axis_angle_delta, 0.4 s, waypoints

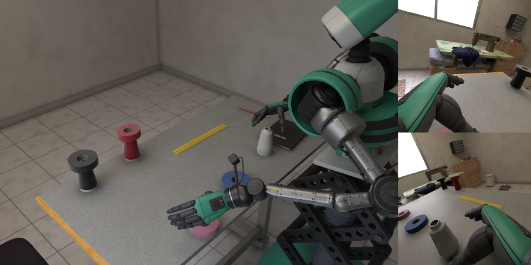R 357 -41 832, -30 76 -57, 89 44 13, 96, tips 15 -14 122, 20 104 125, 4 107 125, -12 108 121, -28 104 102. L 259 545 854, 79 6 -62, -5 -99 -15, 96, tips 15 17 121, 21 -106 124, 4 -111 124, -13 -110 120, -28 -109 99. Camera -307 1108 1615, 57 -62 -53, -73 -68 1

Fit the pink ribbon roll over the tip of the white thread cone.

right position: 0.0 0.0 0.0; rotation: -0.08 -0.17 -0.98 0.1; thumb: 0.0 0.0 0.0; index: 0.0 0.3 -0.1; middle: 0.0 0.1 0.0; ring: 0.0 0.0 0.0; little: 0.0 0.1 -0.1
left position: -7.6 -2.9 -0.9; rotation: 0.14 0.33 0.93 3.0; thumb: 0.0 0.0 0.0; index: 0.0 -0.4 -0.2; middle: 0.0 0.1 -0.1; ring: 0.0 0.0 0.0; little: 0.0 0.1 0.0
